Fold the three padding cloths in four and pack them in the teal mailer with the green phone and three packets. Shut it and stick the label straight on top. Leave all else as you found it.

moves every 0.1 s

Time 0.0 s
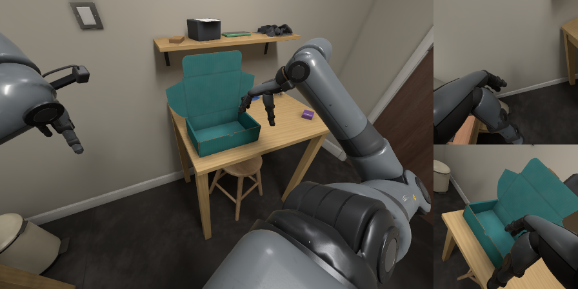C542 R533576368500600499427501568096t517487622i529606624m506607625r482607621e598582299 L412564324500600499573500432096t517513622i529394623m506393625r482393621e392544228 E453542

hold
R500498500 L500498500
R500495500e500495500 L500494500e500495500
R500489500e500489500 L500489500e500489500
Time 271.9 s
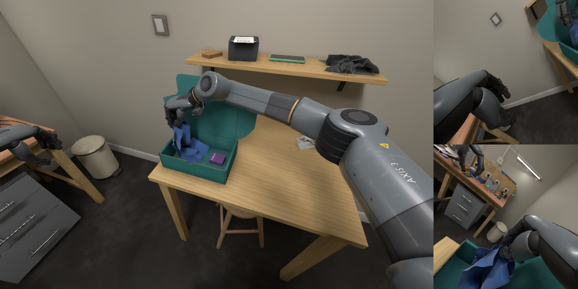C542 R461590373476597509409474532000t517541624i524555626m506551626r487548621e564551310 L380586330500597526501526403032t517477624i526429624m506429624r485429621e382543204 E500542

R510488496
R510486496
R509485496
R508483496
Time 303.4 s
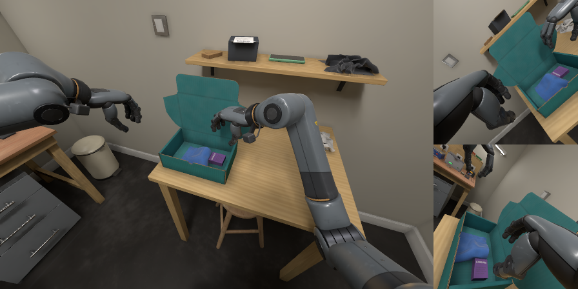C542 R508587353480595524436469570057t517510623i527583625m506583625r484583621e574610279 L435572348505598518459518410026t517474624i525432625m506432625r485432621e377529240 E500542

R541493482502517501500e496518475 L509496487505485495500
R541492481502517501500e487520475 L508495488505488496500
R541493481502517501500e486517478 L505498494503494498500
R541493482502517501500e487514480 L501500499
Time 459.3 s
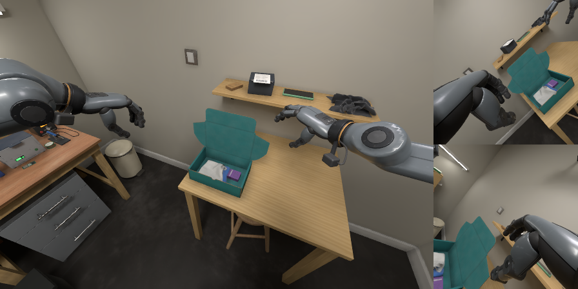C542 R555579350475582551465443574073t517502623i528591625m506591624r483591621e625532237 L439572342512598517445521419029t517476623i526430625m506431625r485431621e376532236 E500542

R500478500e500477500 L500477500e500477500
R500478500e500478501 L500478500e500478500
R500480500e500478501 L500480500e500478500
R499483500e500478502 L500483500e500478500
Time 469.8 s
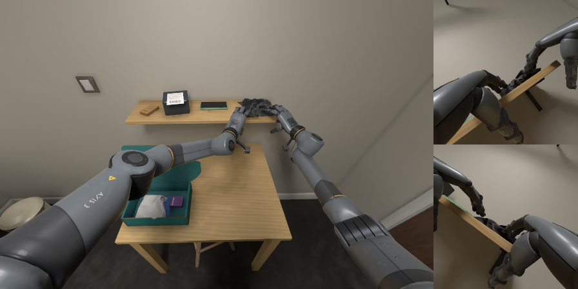C542 R565614415466557575476418552094t516492623i529602625m506602624r482602621e584604281 L532614411533557576477582448094t517509623i529399625m506398625r482398621e451576305 E500542

hold
hold
hold
L500499499
R499499499
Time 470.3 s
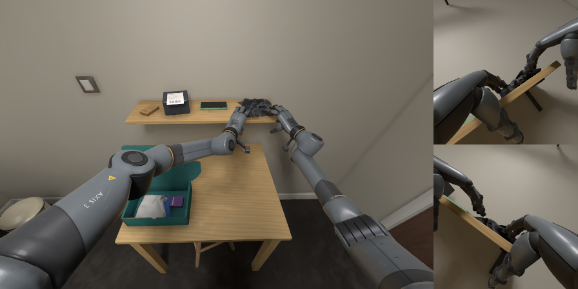C542 R565614415466557575476418552094t516492623i529602625m506602624r482602621e584604281 L532614411533557576477582448094t517509623i529399625m506398625r482398621e451576305 E500542

hold
hold
hold
R500504501 L499504501
R500508502 L499508502
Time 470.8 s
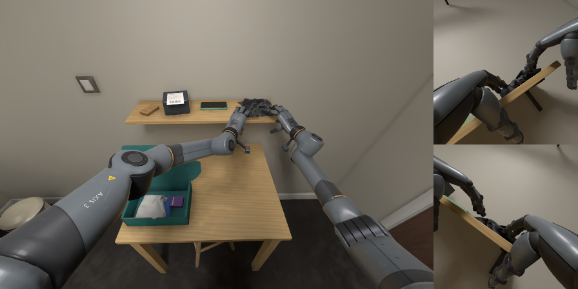C542 R565614415466557575476418552094t516492623i529602625m506602624r482602621e584604281 L532614411533557576477582448094t517509623i529399625m506398625r482398621e451576305 E500542

R500509503 L500509502
R500508503 L500508503
R500506501 L500505502
hold
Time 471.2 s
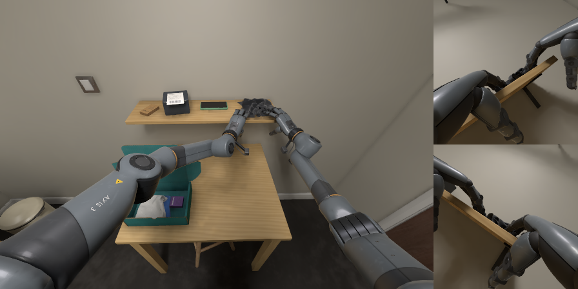C542 R565618416466557575476418552094t516492623i529602625m506602624r482602621e582604282 L532618412533557576477582448094t517509623i529398625m506398625r482398621e455578304 E500542

Rr500499500
R500500500
L500500500
hold
L500501500
R500501500
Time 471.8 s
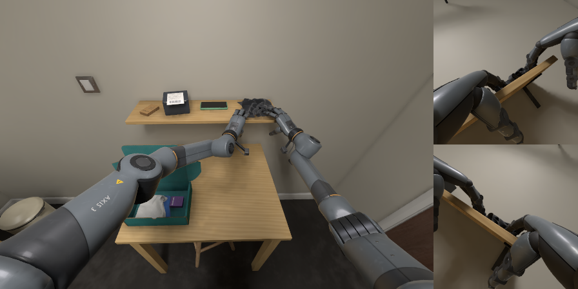C542 R565618416466557575476418551094t516492623i529602625m506602624r482602621e582604283 L532618413533557576477582448094t517509623i529398625m506398625r482398621e455578304 E500542

hold
Rr500499500 L500501500
hold
Rr500498500
R500501499 L500500499
R500501496m500499500 L500501496
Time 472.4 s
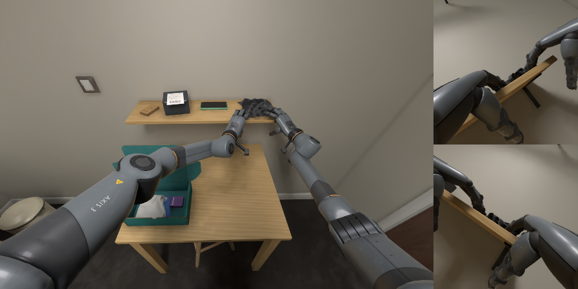C542 R565618416466557575476418551094t516492623i529602625m506603624r482602621e581605283 L532618412533557576477582448095t517509623i529398625m506398625r482398621e455578304 E500542

R501500492r500498500 L499501493
R501501490m500498501 L498500492
R501501490 L499500491i500502500
R502501491 L499500491m500502499
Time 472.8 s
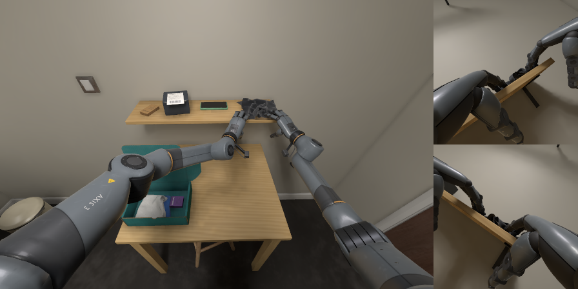C542 R565618411466557575476418551094t516492623i529602625m506603625r482602621e584607279 L532618408533557576477582448095t517509623i529398624m506397625r482398621e450578305 E500542

R501501491 L499500491i500502501m500501500e490497501
R501501491 L498501492
R501501491m500497500 L499500492
R501501490 L499500492
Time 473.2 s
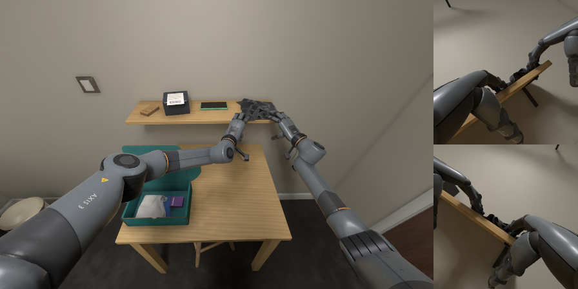C542 R566618407466557575476418551094t516492623i529602624m506603625r483601621e586609274 L531618405533557576477582448094t517509623i529398625m506398625r482398621e446578305 E500542

R501501490 L499501491
R501501491r500499501 L499501491
R501501491m500497500 L499501492
R501501491 L499501492i500502500
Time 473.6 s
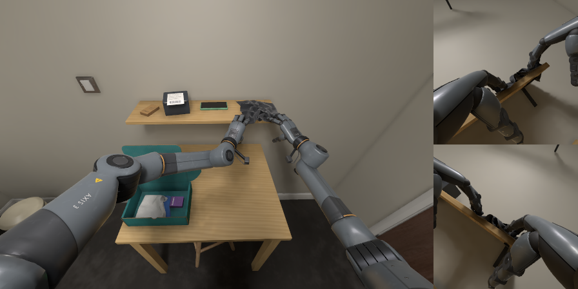C542 R566618403466557575476418551094t516492623i529602625m506602625r483602621e588611270 L531618401533557576478582448094t517509623i528400625m506397625r482398621e442579305 E500542

R500501491 L499500492i500500499
R500501495r500499500 L500500495i500499499
Rm500497500 L500500499i500498500
R500501500m500497500
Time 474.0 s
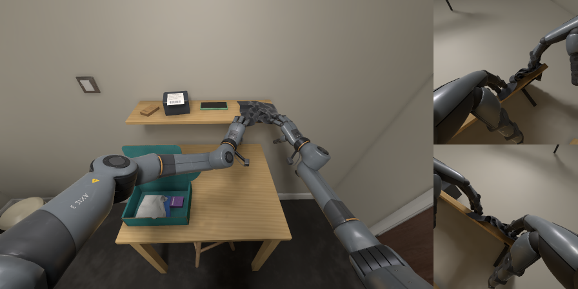C542 R566618401466557575476418551094t516492623i529602625m506602624r482602621e589611268 L530619399533557576477582448094t517509623i529398625m506398625r482398621e441579305 E500542

hold
hold
R500494503 L501494502
R499488506t500504500i500496500m500495500r500497500 L501489505499499501500t500496501i500501500m500502500r500502500
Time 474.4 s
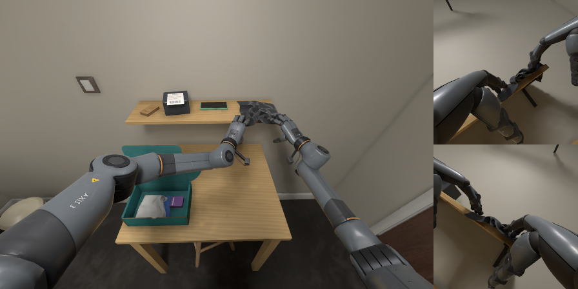C542 R566617402466557575476418552093t517492623i529602625m506600624r483601621e590611268 L531617400532557576477582448094t517508623i529399625m506398625r482398621e441578305 E500542

R499487509t500504501i500497501m500499501r501494500 L503488509t500495501i500504500m500505500r500504500
R499490511t500512502i500493501m500497500r501494500 L505491511t500495500
R500491512t500501500i500498500m500499500r500498500 L505493511t500498500m500499500r500504500
R500492512t500506501i500497500m500497500r500497500 L505493511t500495500i500501500m500501500r500505500
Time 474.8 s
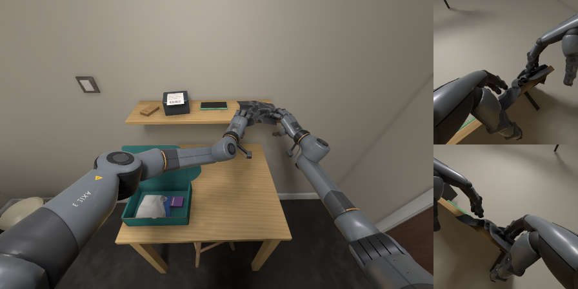C542 R566613407466557575476418552081t517499625i528596625m506597624r483596621e590608272 L532613404532558575477582447085t517503624i528403625m506401625r483403621e444577305 E500542

R499493510t500496499i500502499m500498500 L505493511t500499500m500502500r500501500
R499493509t500500499i500497499m500495500r500496500 L506494510t500497500i500503500m500504500r500504500
R499493509 L505494510t500497500m500505500r500504500
R499493509t500502499i500496500 L504494508i500503500m500505500
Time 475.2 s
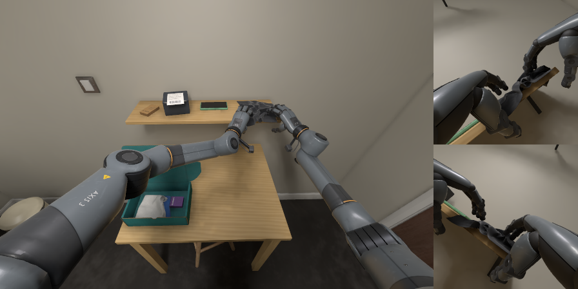C542 R565610411466557575476418552077t517499624i528593624m506593625r483592621e589605277 L535611409532558575477582447077t517499624i528406625m506406625r483408621e449576306 E500542

Rt500501500r500498500 L502496505i500503500
Rt500511501i499492501m500496500r501494500 Lt500495500
Rt500502500i500499500m500499500r500501500 Lt500485500i500507500m500504499
Rt500504500i500498500m500499500r500497500 Lt500502500i500498500m500500499
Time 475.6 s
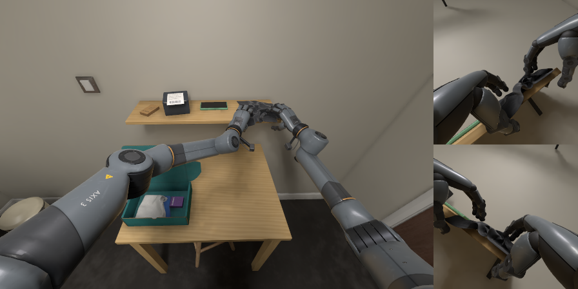C542 R565609412466557575476418552068t517505624i527589625m506590625r484590621e589604278 L535610410532558575477582447063t517490624i527411625m506410624r483408621e451576306 E500542

R500500500t500496499i500503499m500501500r500503500 Lt500505499i500499499m500499500
Ri500502500m500501500 Lt500508499
hold
Rt500499500
Rt500502500i500499500m500499500r500499500 Lt500498500i500503500m500501500
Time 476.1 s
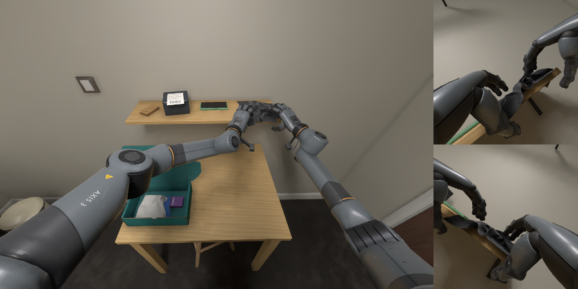C542 R565609412466557575476418552073t517502623i528591625m506591624r483591621e589604278 L535610410532558575477582447073t517498623i528409624m506408624r483408621e450576305 E500542

R499497500i500499500r500495500 L500497500r500504500
R499494501t500509500i500496500m500498500 L500493500t500492501i500506501m500502500r501507500e497494502
R499492500t500503500i500497500m500497500r500498500 L500492500t500496500m500503500r500502500e497493503
R499493499t500505500i500496500m500495500r500495500 L500494498t500496500i499506500m500505500r500504500
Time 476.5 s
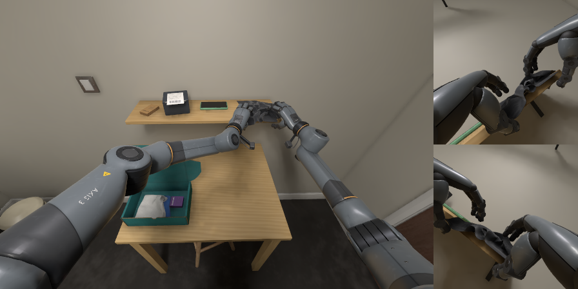C542 R565606412466557575476418552064t517508623i527588625m506589625r484587621e590603278 L535607410531558575477582447063t517492624i527415625m506411624r484413621e450573306 E500542

R500494498t500504500i500495500m500495500 L500494497t500497500m500505500r500504500
R500495498t500505500i499494500m500494500r500495500 L499494497t500496500i500504500m500506500r500505500
R500494498t500504500i499490500m500490500r500495500 L499493497t500491500i500505500m500510500r500505500
R500493498t500504500i500495500m500495500r500495500 L499493497t500497500i500505500m500505500r500505500
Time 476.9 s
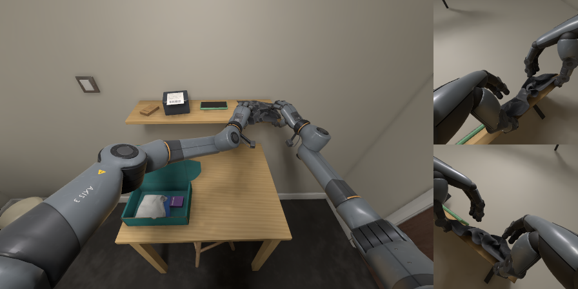C542 R565604411466557575476418552051t517512623i526579625m506579625r484580621e591603278 L535604408532558575477582447050t517486624i527420625m506420625r484419621e447572307 E500542

R501493498t500504500i500495500m500495500r500495500 L499492498t500497500i500505500m500505500r500505500
R501493498t500504500i500496500m500496500r500495500 L499492498t500500499i500501500m500501500r500505500
R501493499t500504500i500495500m500495500r500495500 L500494498t500491499i500504500m500503500r501506500
R501495500t500504500 L499496499t500498500m500503500r500503500
